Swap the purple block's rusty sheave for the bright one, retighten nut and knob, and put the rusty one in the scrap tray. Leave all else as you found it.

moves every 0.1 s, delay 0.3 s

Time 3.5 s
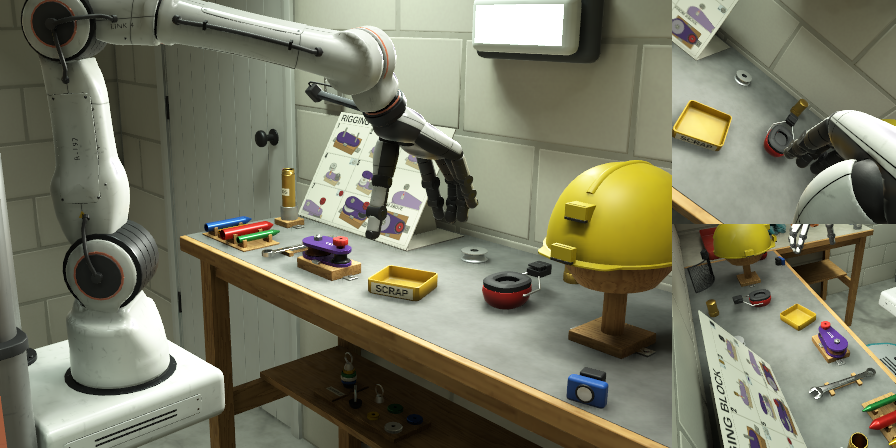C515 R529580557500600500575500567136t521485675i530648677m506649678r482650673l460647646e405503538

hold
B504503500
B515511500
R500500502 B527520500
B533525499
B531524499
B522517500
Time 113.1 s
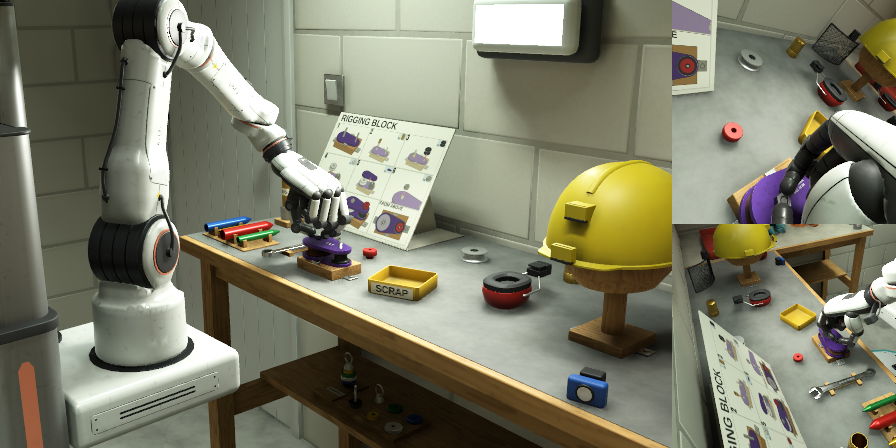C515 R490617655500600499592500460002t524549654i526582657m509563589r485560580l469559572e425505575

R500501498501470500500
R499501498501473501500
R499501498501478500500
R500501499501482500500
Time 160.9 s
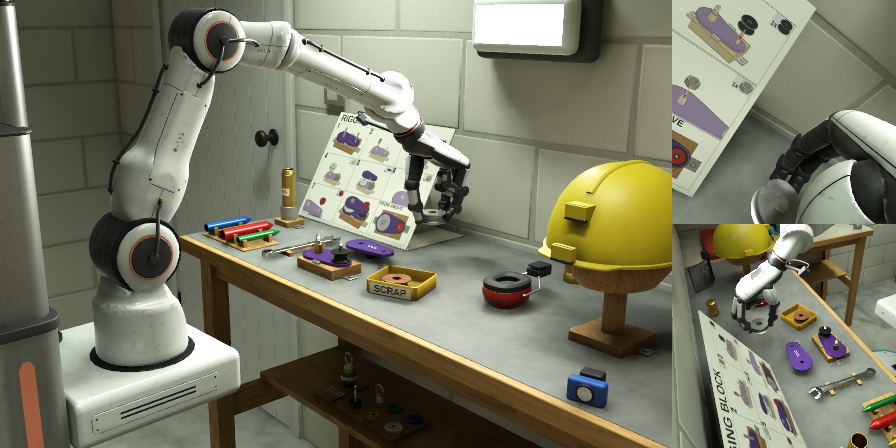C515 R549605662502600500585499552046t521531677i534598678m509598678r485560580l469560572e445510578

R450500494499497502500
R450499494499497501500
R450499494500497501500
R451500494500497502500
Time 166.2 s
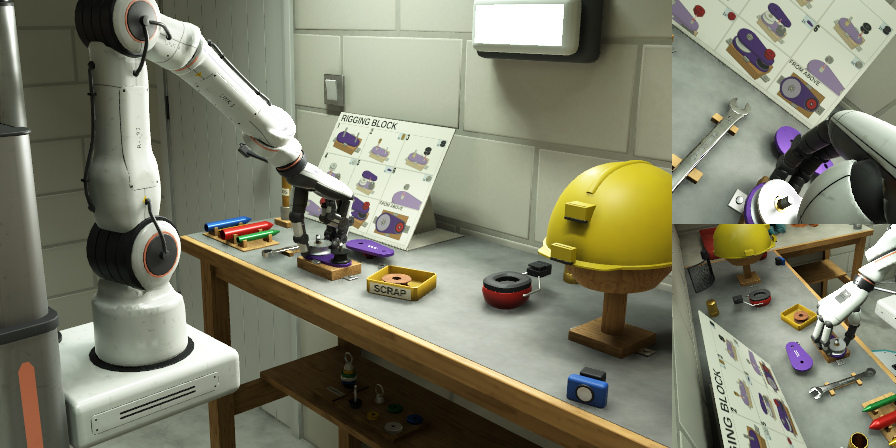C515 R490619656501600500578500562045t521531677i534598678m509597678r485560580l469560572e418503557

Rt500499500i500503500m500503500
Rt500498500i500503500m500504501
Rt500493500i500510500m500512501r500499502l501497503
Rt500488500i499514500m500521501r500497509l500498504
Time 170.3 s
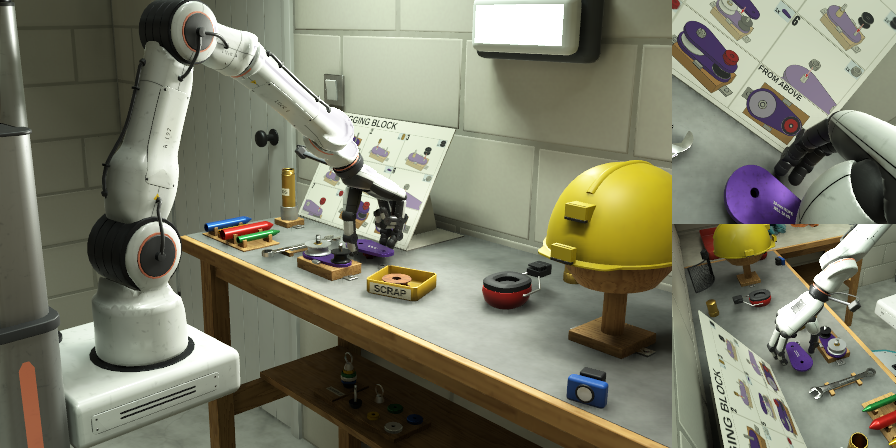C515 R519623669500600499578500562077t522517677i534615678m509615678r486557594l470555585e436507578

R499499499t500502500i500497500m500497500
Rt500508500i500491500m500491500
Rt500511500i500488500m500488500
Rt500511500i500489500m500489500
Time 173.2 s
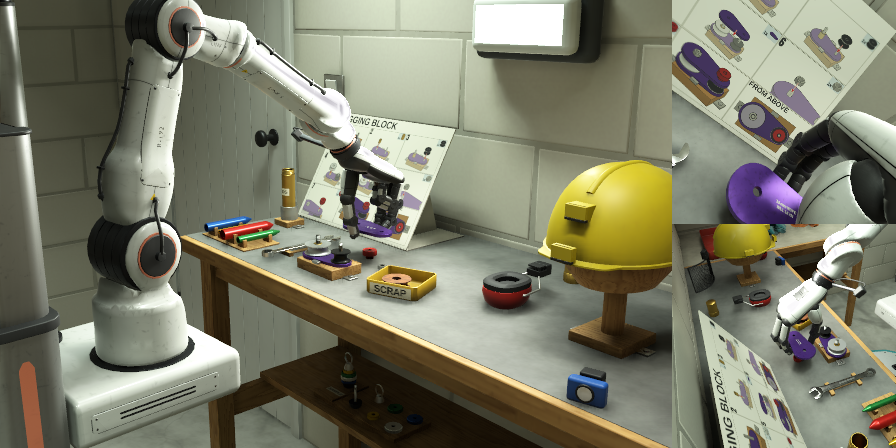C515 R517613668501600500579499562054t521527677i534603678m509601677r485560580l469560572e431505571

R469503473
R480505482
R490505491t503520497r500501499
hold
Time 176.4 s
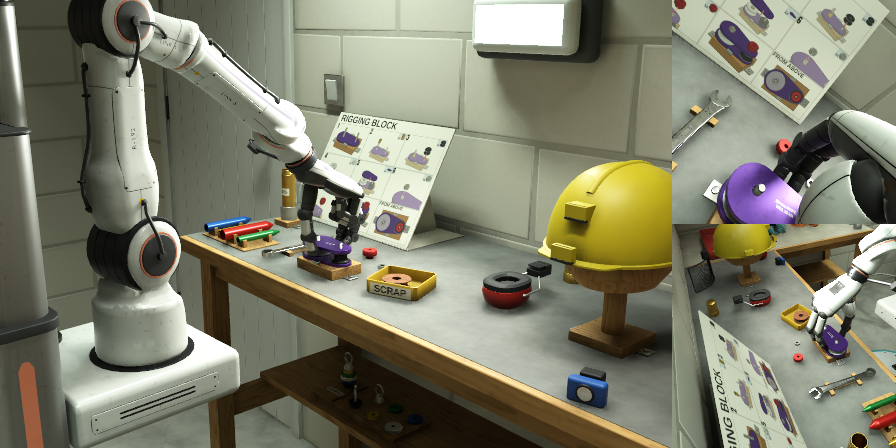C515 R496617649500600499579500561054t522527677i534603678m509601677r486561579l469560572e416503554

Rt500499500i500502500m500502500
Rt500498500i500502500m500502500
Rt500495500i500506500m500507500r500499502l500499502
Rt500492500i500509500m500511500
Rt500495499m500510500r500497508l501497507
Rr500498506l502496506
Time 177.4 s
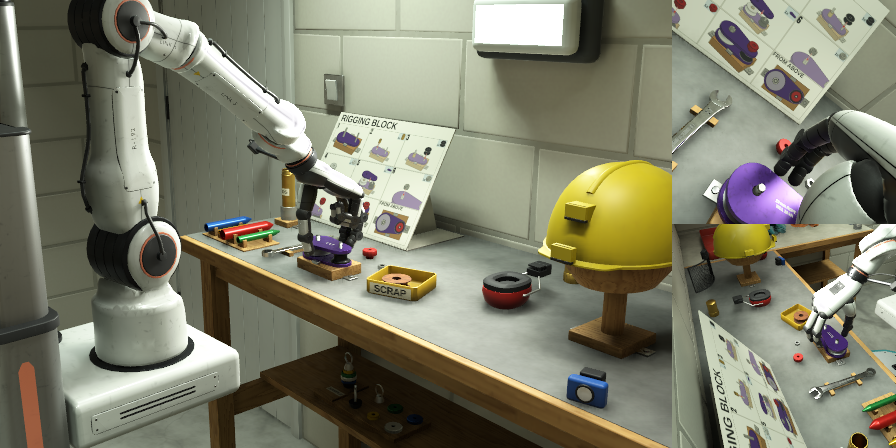C515 R496617649500600499579500561076t522518676i534615678m509615678r486558586l469556578e416503554

R500484499r500500503
R500476499r500500503
R500473499
R500482500
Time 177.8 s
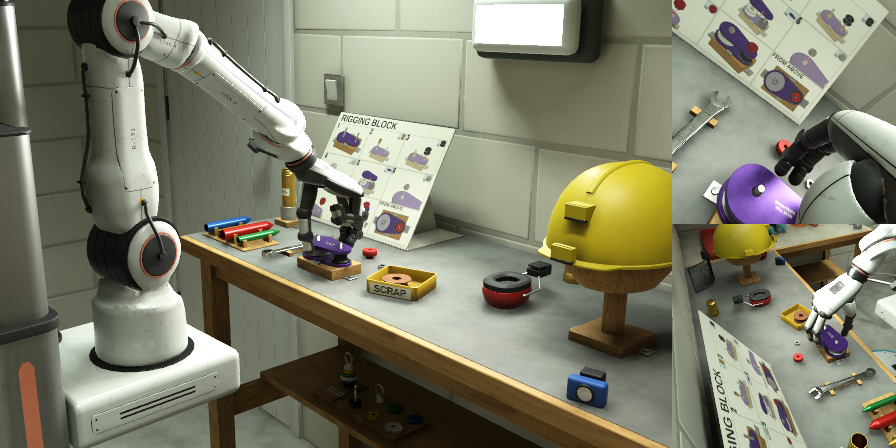C515 R496616650500600499579500561076t521518677i533615678m509615678r486558590l469556584e416503554

Rr500499501
hold
R500500499
hold
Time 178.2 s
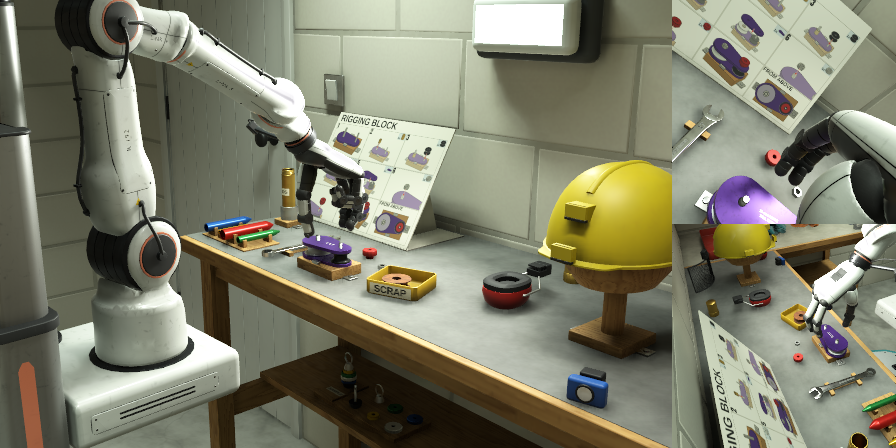C515 R496607649500600500579500561076t521518677i533615678m509615678r486558593l470555585e413503550

Rt500496501i499505501m499493498
Rt500486501i496516501m498475485
Rt500476500i492522500m498456460
Rt501474498i492525497m500459442
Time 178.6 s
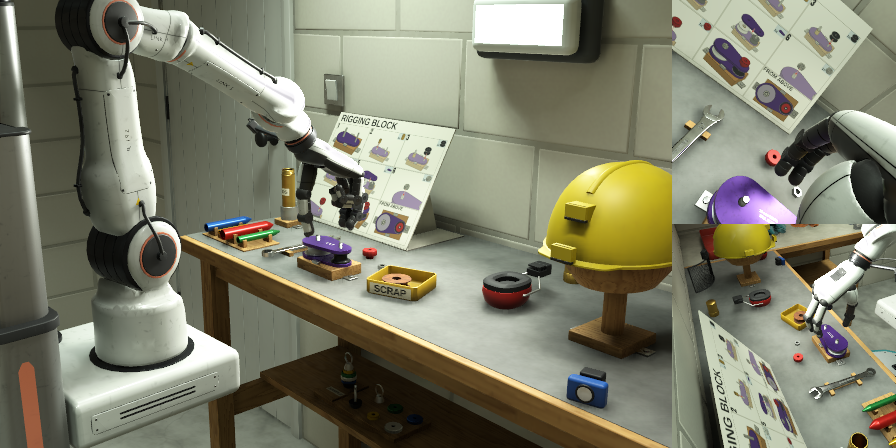C515 R496606649500600499579500561077t521517677i533615678m509615678r486557594l470555585e413503550

Rt501482497i493517496m501476454
Ri497509498m501493473
Rt500497499i498502499m501499488
Ri499500500
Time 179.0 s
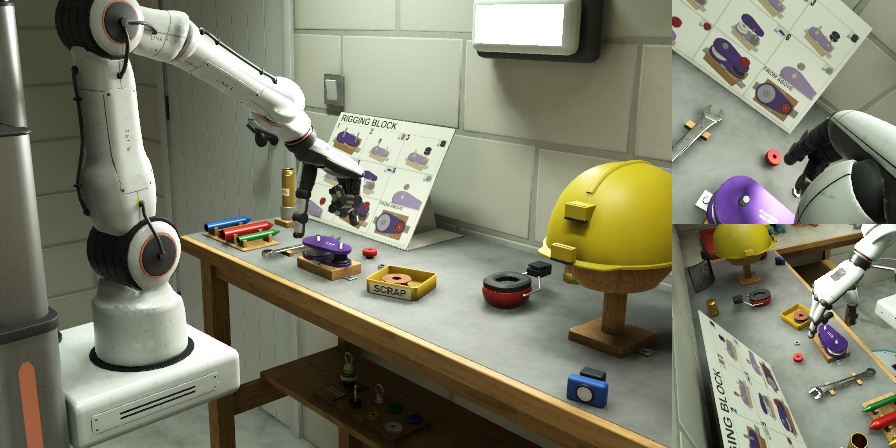C515 R496606649500600499579500561094t521489677i525644678m507565624r486557594l470555585e413503550

hold
hold
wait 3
R501500499500497500500t500510502i500489502
R503500499500494500500t500515502i500484502
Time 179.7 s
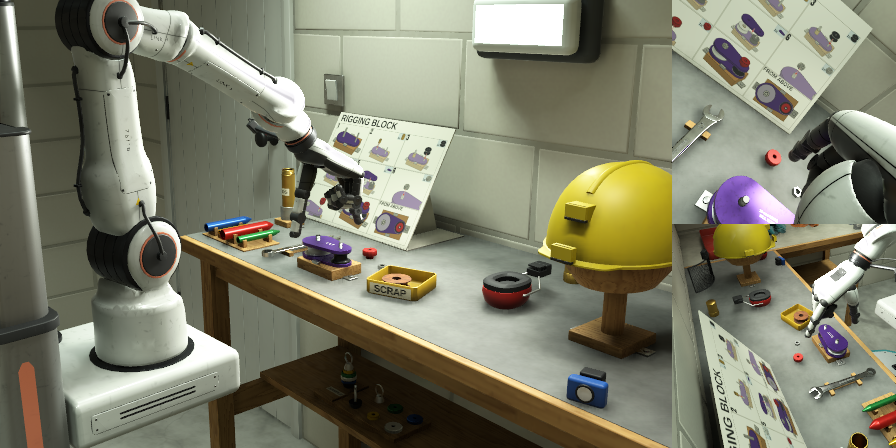C515 R496606649500600499579500561100t522484675i522648676m509562606r486557594l470555585e413503550

R505500500501492500500t500516501i500484501
R506499500501490500500t500511500i500488500
R506499499500489500500t499510500i499488500
R506499499500488500500t499512500i499487500
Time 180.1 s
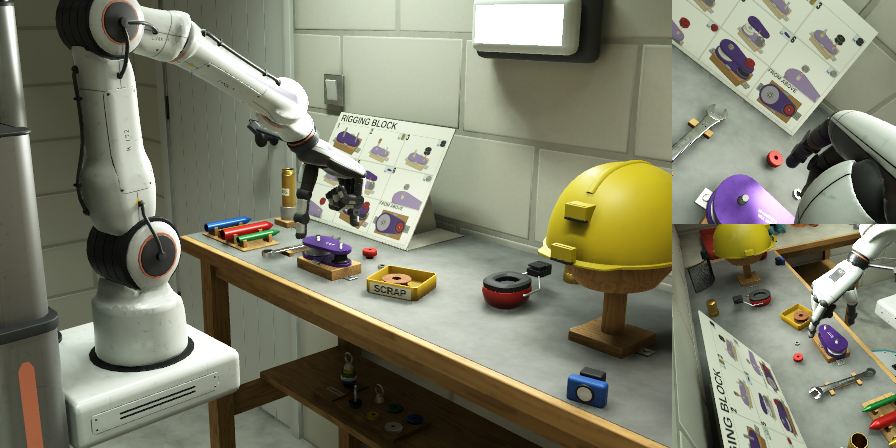C515 R496607649500600499576500566080t522497677i522634678m509562606r486557594l470555585e413503551

R506500499501488500500t500511500i500488499
R506500500501489500500t500509500i500488491
R506499500500488500500t500508498i501488483
R507500499500487500500t500509492i502489482
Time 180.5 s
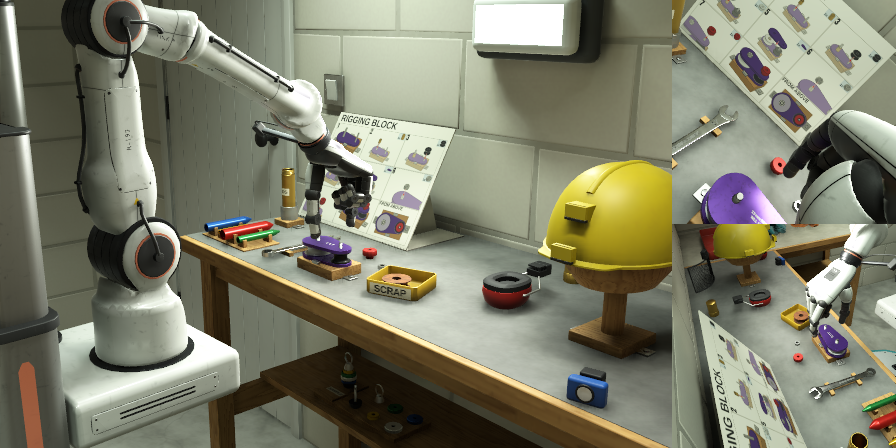C515 R499607649500600499565500576061t521509677i521620678m509562606r486557594l470555585e414503553

R508500499501486500500t501510484i502490489
R508499500501485500500t501507486i502490496
R509500500500483501500t500504490i501492499
R511500500500481501500t501507492
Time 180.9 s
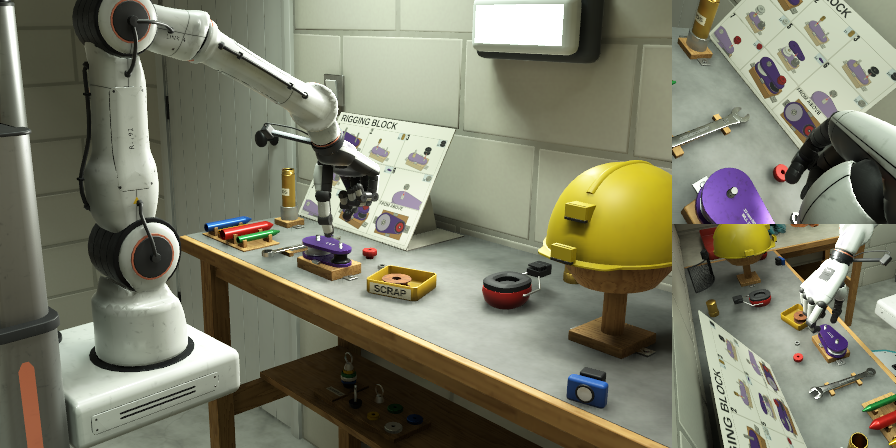C515 R502607650501600499547500588036t522524672i523600659m509562606r486557594l470555585e417503556

R512500500500479500500t502511495
R511499499501478500500t502510497
R512500499501478501500t499496502i500498499
R512500499500478501500t500499498i501495498m500500497r500501498l500500498
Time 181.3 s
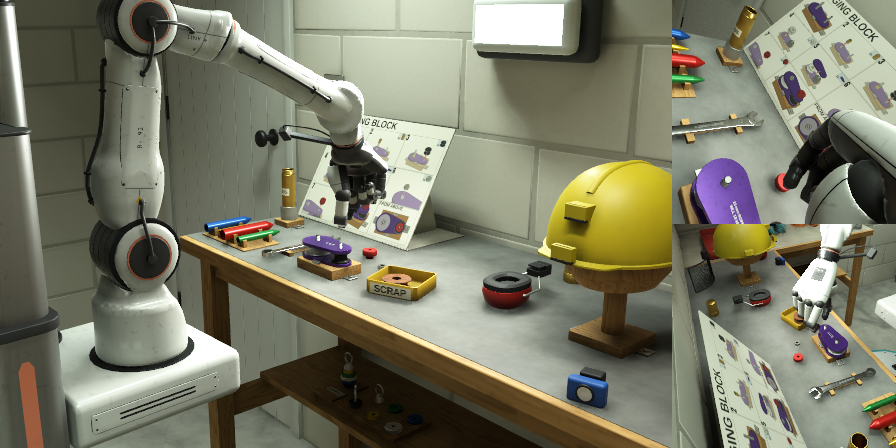C515 R506607650501600499526500597024t522531658i524592657m509562605r486557594l470555585e424503561

R512500500499477501500t501503499i500500499m500500501r500501500l501500500
R512500499499477500500t501506497i500498499m500500499r500500499l500500499
R512501499500477500500t500504500i499502501m500500502r500500501l500500501
R512500499500477501500
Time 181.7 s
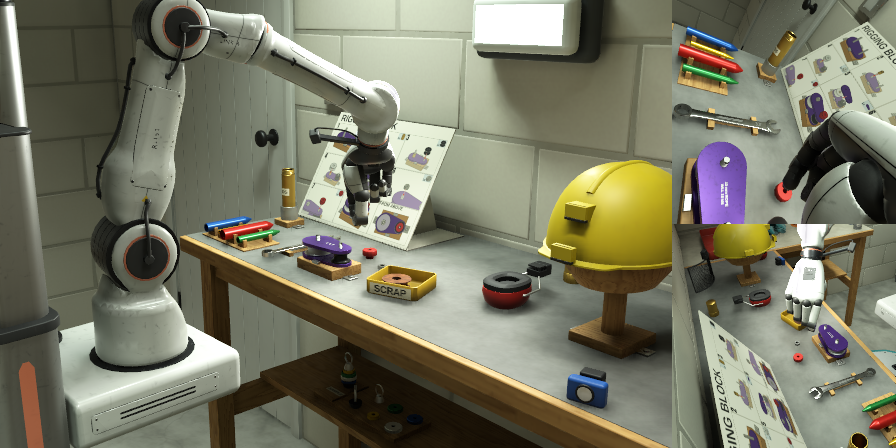C515 R511607650501600500488500599018t523537655i525589656m509562604r486557593l470556584e435505567

R513500500499477501500t500501501
R513501500499477501500
R512503500499477501500
R512505499499477500500
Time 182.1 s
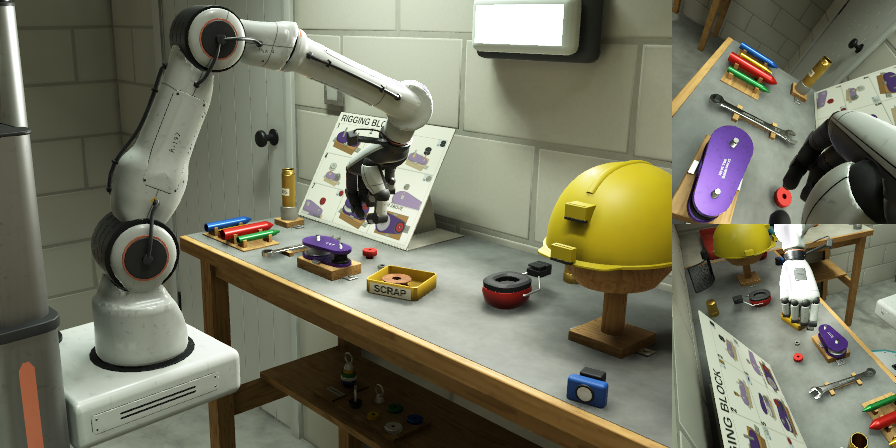C515 R517607650501600501454500589013t524542654i524591656m509562605r486557594l470556585e448510573

R511511499499479500500
R510519499499480500500
R506527500499487501500
R502530500498495500500
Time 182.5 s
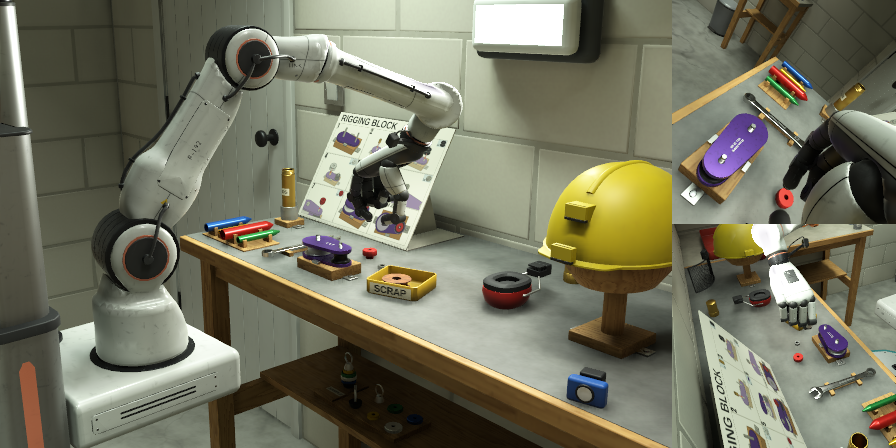C515 R522608651501600501427500568013t524542655i524591657m509562606r486557594l470556585e461518581

R500526499
R499518499500500500500
R499508499
hold
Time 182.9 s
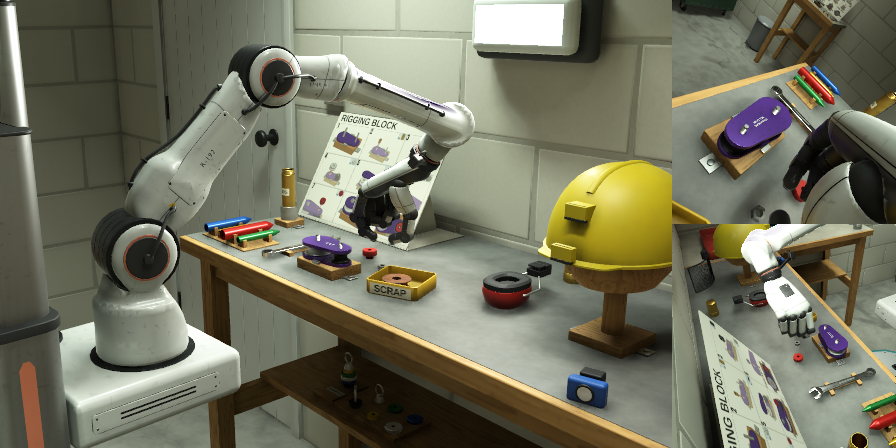C515 R525620651500600500417500555013t524542655i524591657m509562606r486557594l470556585e469526586

R499499499
hold
hold
hold
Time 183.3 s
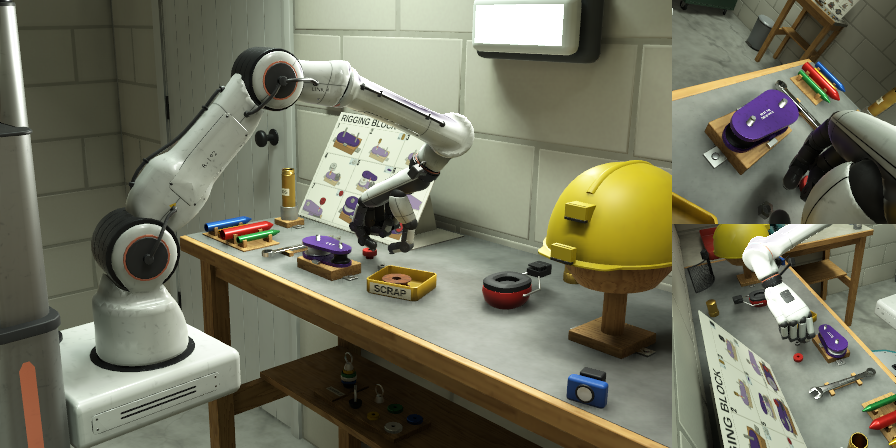C515 R524624651500600500417500556013t524542655i524591657m509562606r486557594l470556585e470527587

R500504499
R500509499
R499515499
R499517499
R499515499
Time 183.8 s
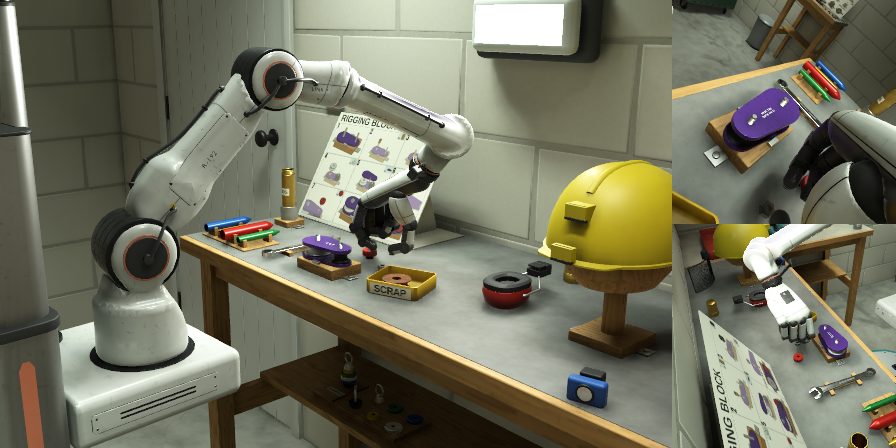C515 R525625651500600500417500556013t524542655i524591657m509562606r486557594l470556585e470527587

R499511499
R499507499
R500504499
hold
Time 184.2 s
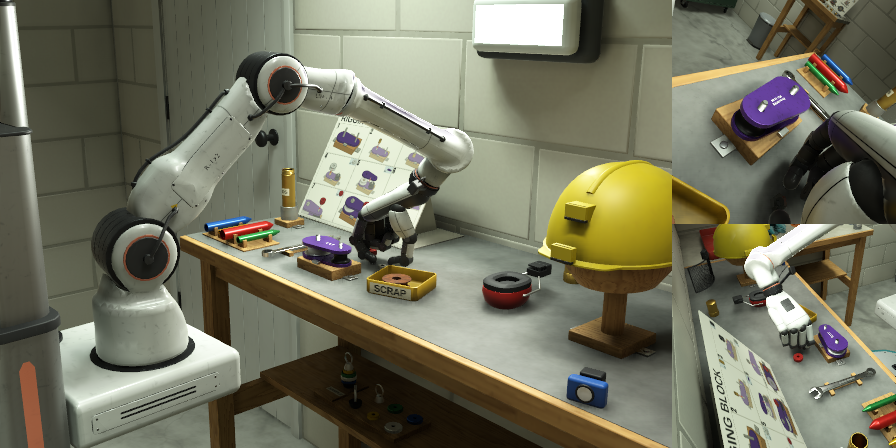C515 R524632651500600500417500556013t524542655i524591657m509562606r486557594l470556585e472529588

hold
Rt500503500i500498501
Rt500505500i500496501
hold
Rt500503500i500496501
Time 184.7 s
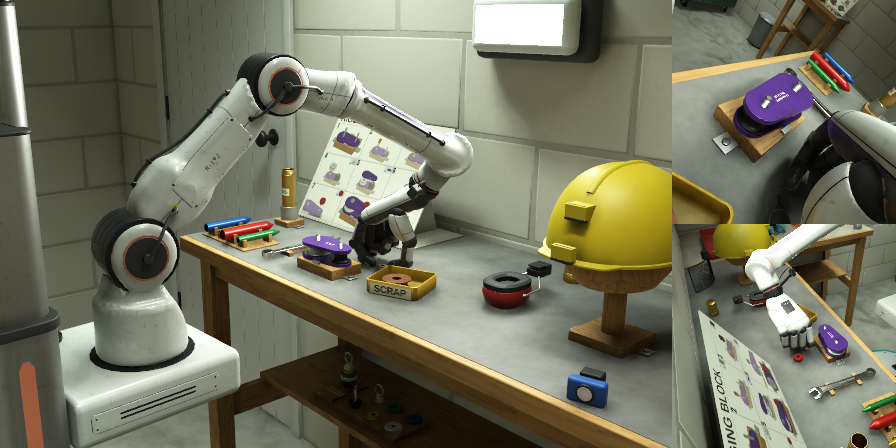C515 R524633651500600500417500556013t524542655i525591656m509562606r486557594l470556585e472529588

Rt500502500i500496501
Rt500502500i500496501
Rt500503500i500496501
Rt500503500i500496501
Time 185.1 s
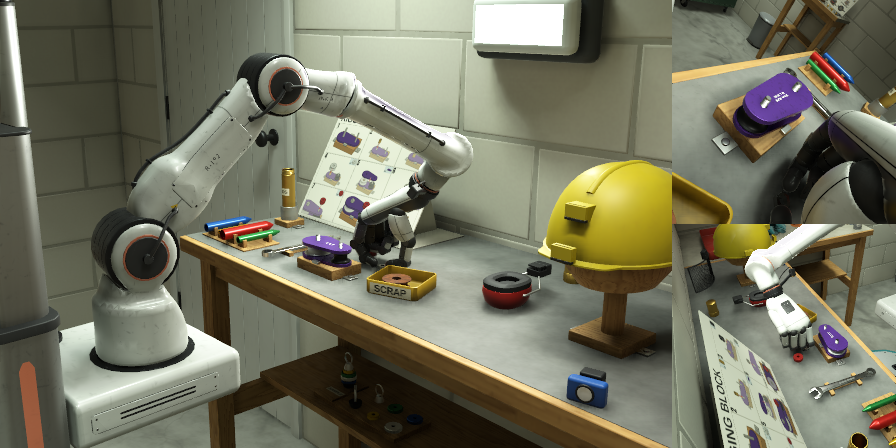C515 R524633651500600500417500556006t524547655i525587656m509562606r486557594l470556585e472529588

Rt500499499i500500501
Rt501504498i501496498m500500498r500500498l501500498
Rt502509495i502491495m500499495r500500496l501500496
Rt502512494i502489494r500500496
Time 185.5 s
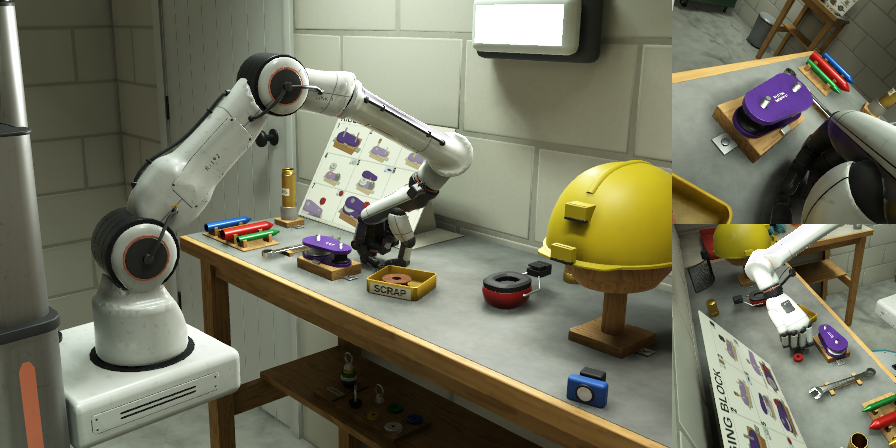C515 R524633651500600500417500556002t524549655i525584657m509562606r486557594l470556585e472529588

Rt501511495m500500495r500500496l501501496
Rt501512495i502489495m500500495r500500496l501501496
Rm500500496r500501496
Rm500500496r500501496l500501497
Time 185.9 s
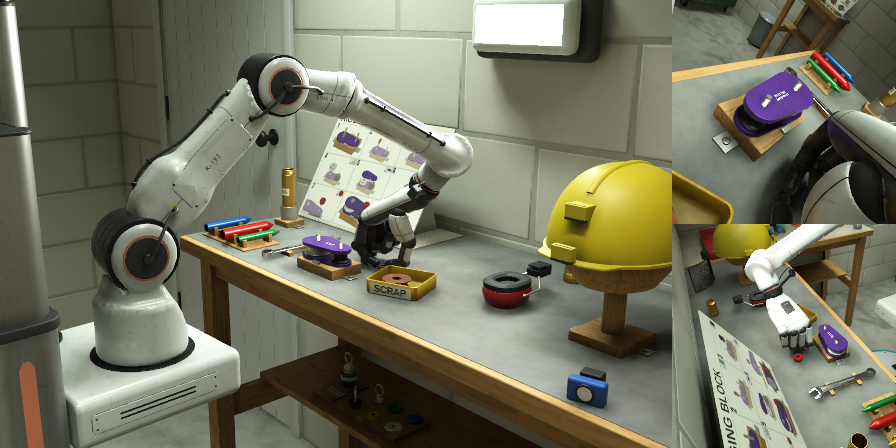C515 R525633651500600500417500556000t525550653i526583655m509561601r486557590l470556581e472529588

Rm500500496r499501496l500501497
Rm500500496r499501496l500501497
R499499499m500501496l500501497
R499496499r500502498l500501498
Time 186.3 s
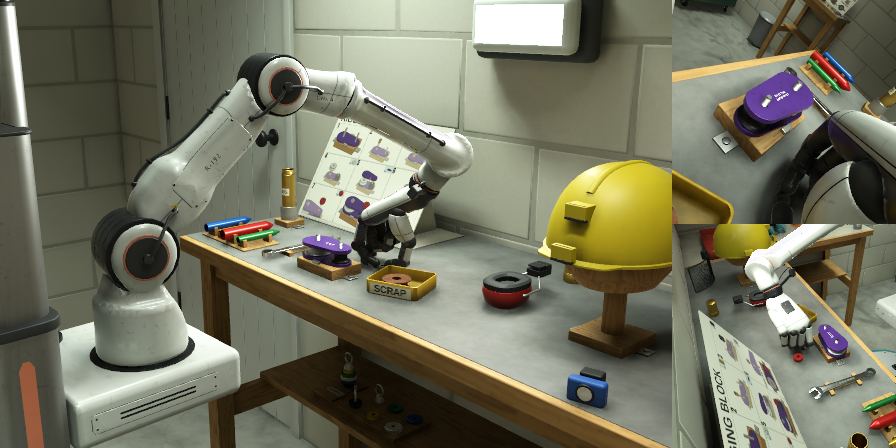C515 R525633651500600500417500556000t525550654i526583655m509561596r486558585l470557577e472529588

R499493499
R499490499m500502498r500502498l500501499
R500486499
R500481500
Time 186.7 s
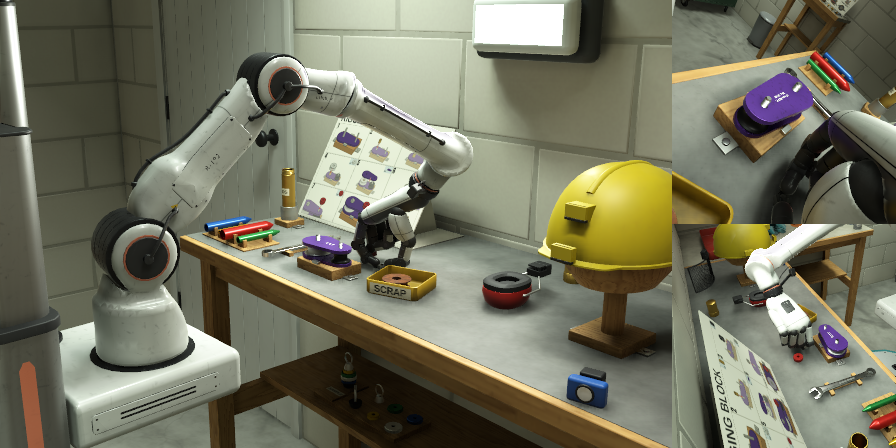C515 R524633650500600500417500556001t524550654i526583656m509562590r486559581l469559573e472529588

R500470500
R497462500
R490461500
R481466503499498500500
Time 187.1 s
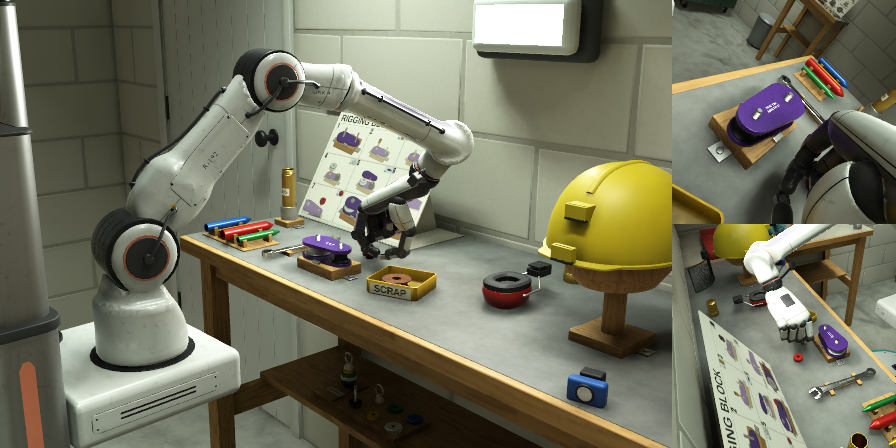C515 R525626650500600500417500556002t524550654i526583656m509564589r486560579l469560572e471527587

R468479505499497500500
R458493506500496501500
R454499506500495501500
R454499507500495501500
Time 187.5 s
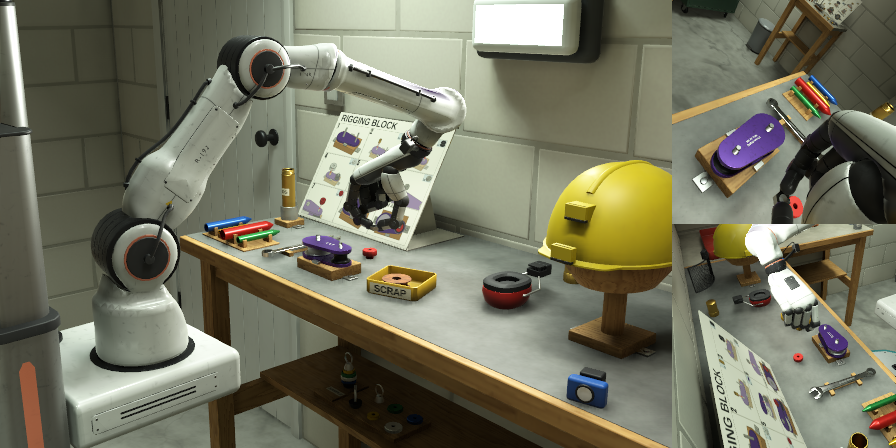C515 R521612651501600500416501555002t524550654i526583656m509564589r486560579l469560572e465522585

R457499507500495501500
R463500505500496501500
R475503503
R488506501500499501500
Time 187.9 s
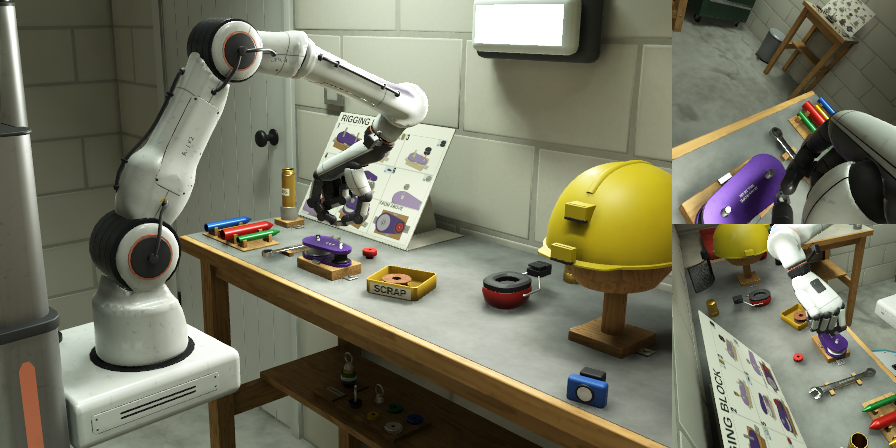C515 R502610654501600500413501549002t524550654i526583656m509564589r486560579l469560572e453515583

R497505499
R499502499
hold
hold
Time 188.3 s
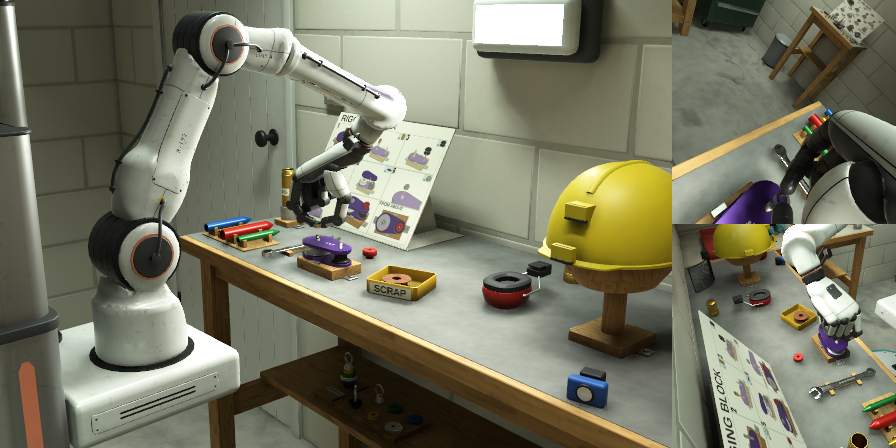C515 R491612656501600500411501545002t524550654i526583656m509564589r486560579l469560572e448512582

R500504499
R500509499
R500510499
R500506499
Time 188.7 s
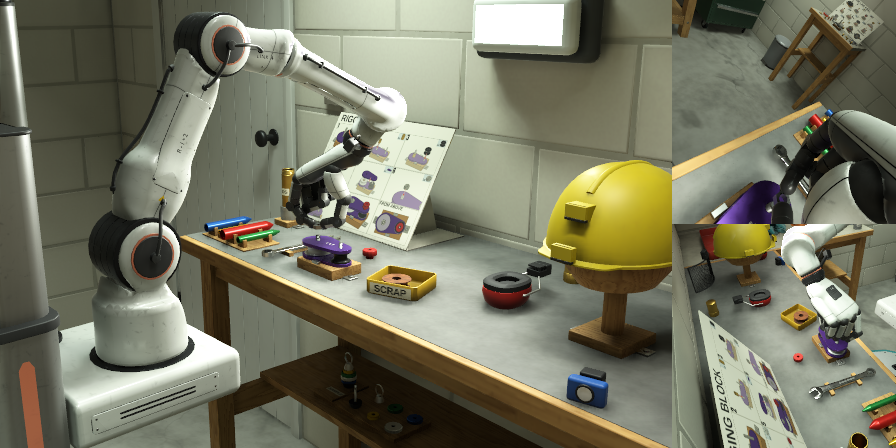C515 R491612656500600500411500545002t524550654i526583656m509564589r486560579l469560572e448512583

hold
hold
hold
hold
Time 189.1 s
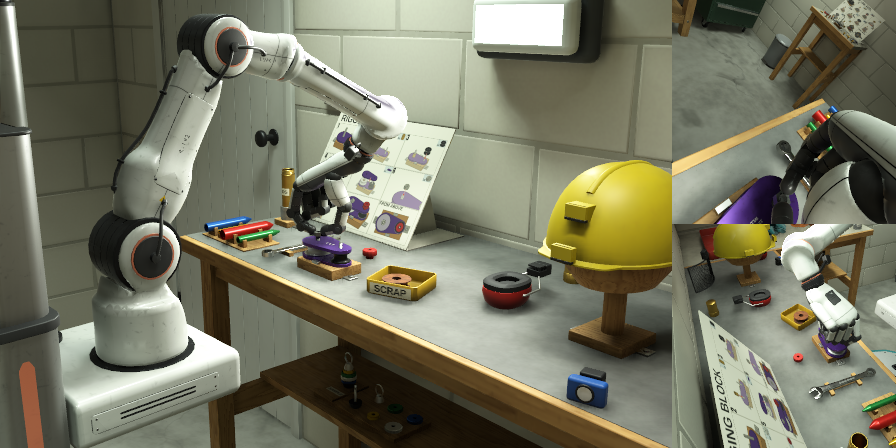C515 R491616656500600500411500545002t524550654i526583656m509564589r486560579l469560572e450513584

R499501499
R500503499
Rt503511495r499501500
R500500499
R500500499
hold
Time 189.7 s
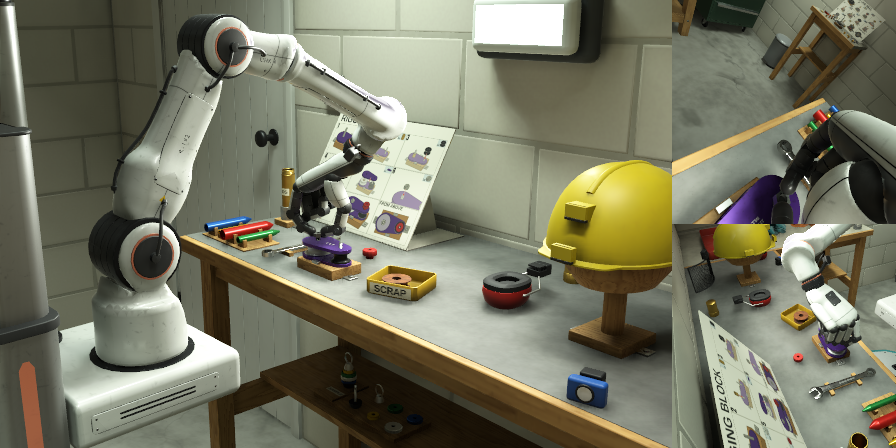C515 R491617656500600500411500545002t524550654i526583656m509564589r486560579l469560572e450513584

R500500499500502500500
R500500499500510500500t501509496i501490495
R500500498500520500500i501491496
R501500498500533499500t501508497
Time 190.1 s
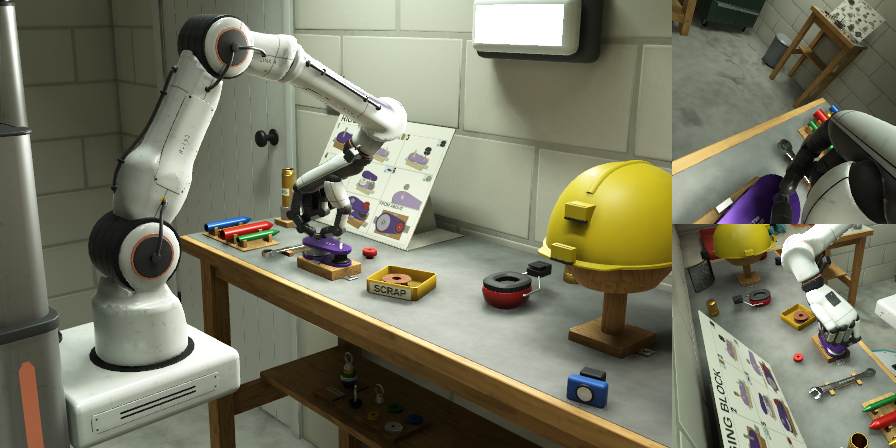C515 R491617656500600500411500545002t525551654i526583656m509564589r485561580l469560572e450513584

R501500498501543499500
R501500497501548499500i501492496
R500500497501548499500t501508497
R500500497501543498500t501507497i501492497
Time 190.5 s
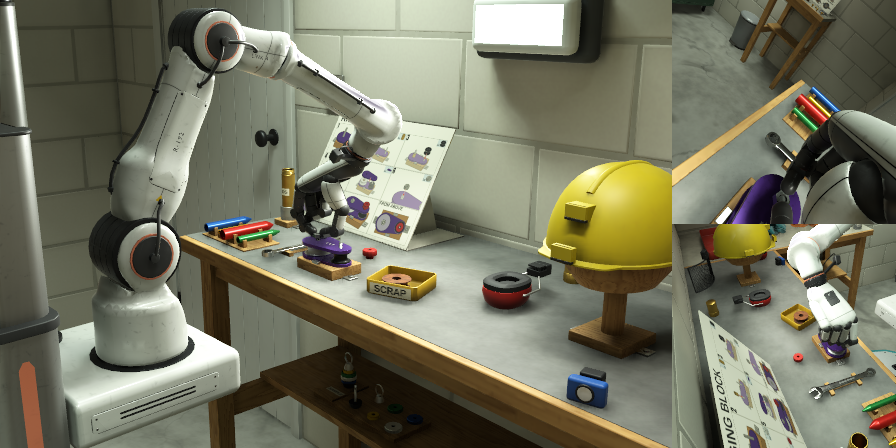C515 R491617656500600499428501569002t525550654i526583656m509564589r485561580l469560572e445510578

R499500497501537498500
R499500497501533498500i501493497
R499501498501527499500
R499501498500523499500
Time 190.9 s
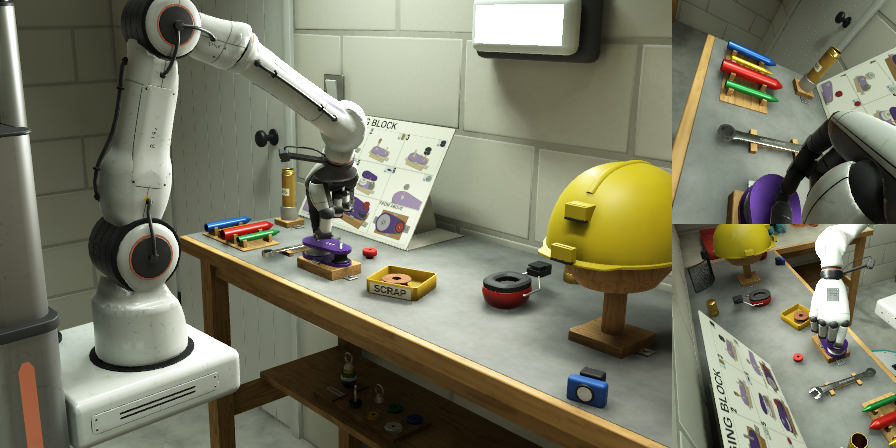C515 R491617656499600499489501599002t525550654i526582655m509564589r485561580l469560572e430504566

R499501498500521499500
R499501498500519498500
R499501498500516499500
R499501498499515499500
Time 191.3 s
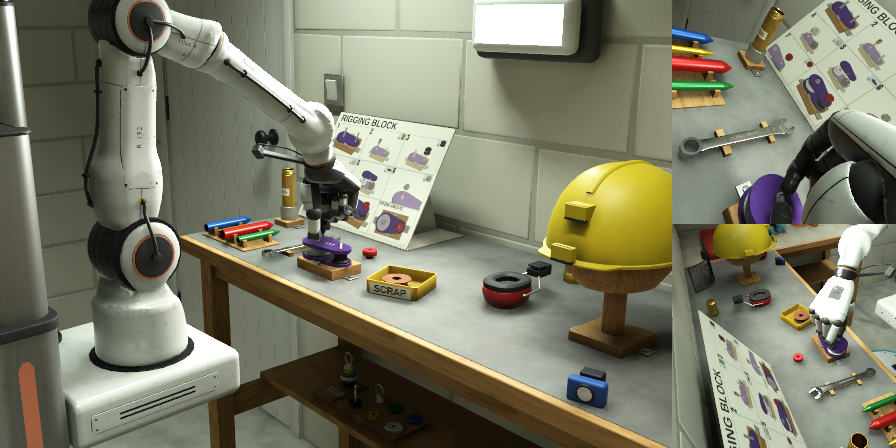C515 R491617655499600500531501595002t525550654i526583656m509564589r485561580l469560572e421503559

R499501499499515499500
R499501499500514499500
R499501498500514500500
R499501498499514500500
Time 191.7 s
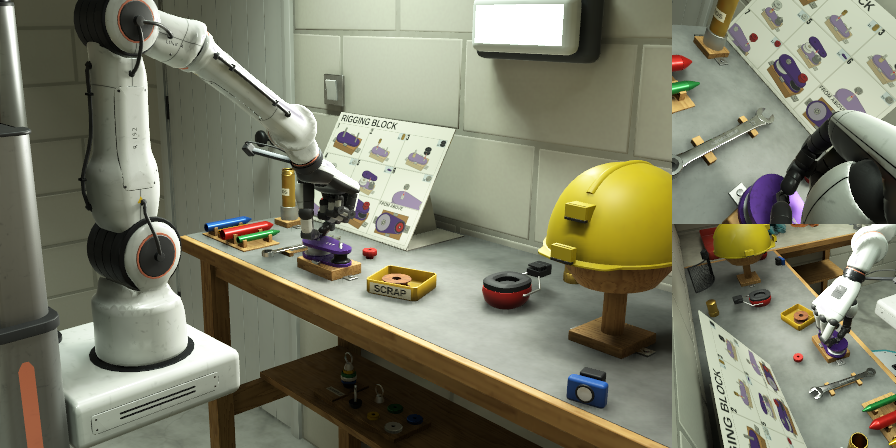C515 R491617655500600500555500584002t526550654i526583656m509564589r485561580l469560572e417503556

R499501499499515500500
R499501499499517499500
R499501498500519499500
R499501498500522500500
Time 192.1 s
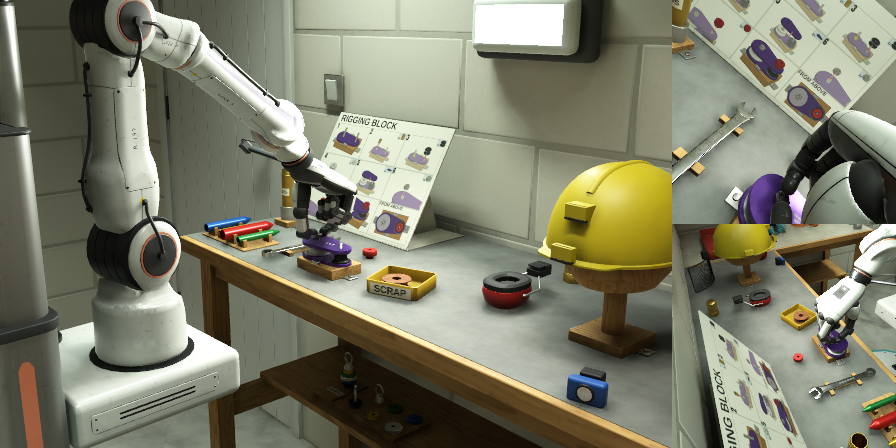C515 R491617655500600500570500572002t525550654i526583656m509564589r485561580l469560572e417503555

R499501499499528500500
R499500499499533499500
R499500499499538499500
R499500500499545500500
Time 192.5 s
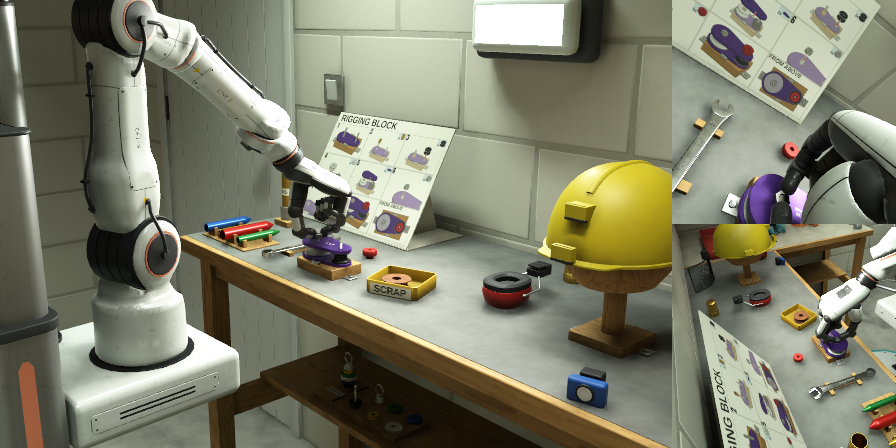C515 R491617654500600501588500547002t525550654i526583656m509564589r485561580l469560572e417503556

R499501500499549500500
R498501501499550500500
R498500501498551501500
R499501501498550501500
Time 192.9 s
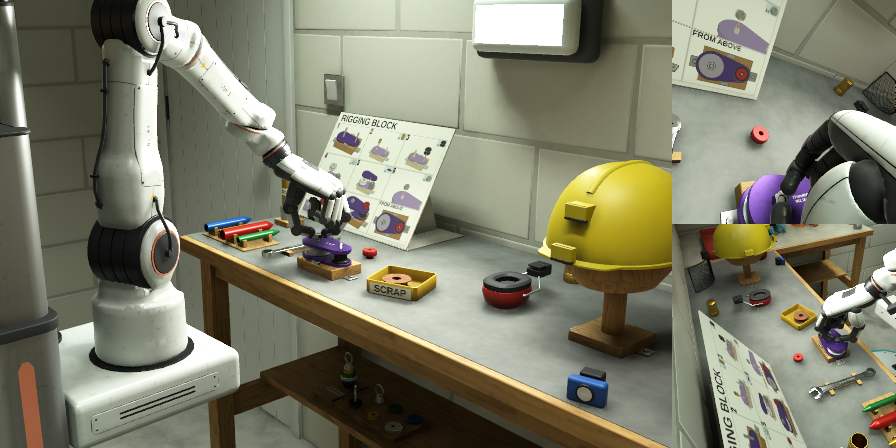C515 R490617654500600501600500491002t525550654i526582656m509564589r485561580l469560572e422503567

R499501502499550501500t501509497i502492496
R500501502499550501500
R500501502500550501500
R501501502500550501500
